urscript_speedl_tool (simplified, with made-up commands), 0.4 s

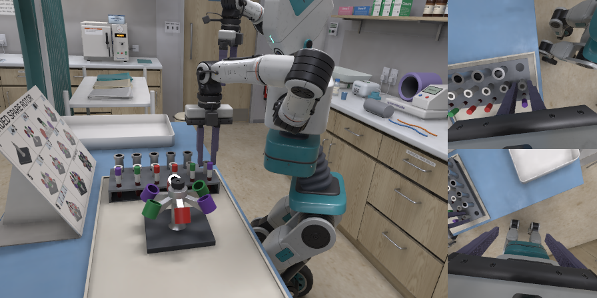R 24 205 1198, 0 100 0, 26 0 97, 128. L -28 399 905, 0 100 0, 97 0 26, 28. Base. Camera 486, 2 37 93, 100 -6 0

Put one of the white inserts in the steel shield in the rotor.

right: speedl(in_tool([0.000, 0.000, 0.000, 0.00, 0.00, 0.00]), a=5)
right: rq_move(0)
left: speedl(in_tool([0.000, 0.000, -0.016, 0.00, 0.00, 0.00]), a=5)
left: rq_move(255)
set_base([0.000, 0.000, 0.000])
